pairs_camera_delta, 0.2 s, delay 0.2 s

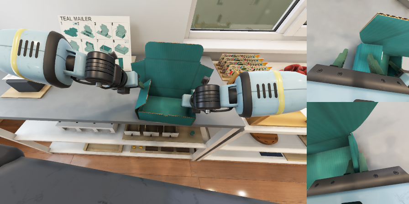R 179 11 541, 7 11 99, 99 10 -9, 9. L -82 -66 492, 28 10 96, 96 -6 -27, 59. Base. Head 9 52. Camera 452, 0 -62 -78

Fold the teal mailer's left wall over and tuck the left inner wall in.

R: position x=+0 y=+0 z=+1 rotation rx=+0.4 ry=+0.1 rz=-0.1 grip=-2 | L: position x=+31 y=+18 z=+18 rotation rx=+0.6 ry=-5.2 rz=+4.0 grip=-9 | base forward=+0 left=+0 turn_left=+0.0
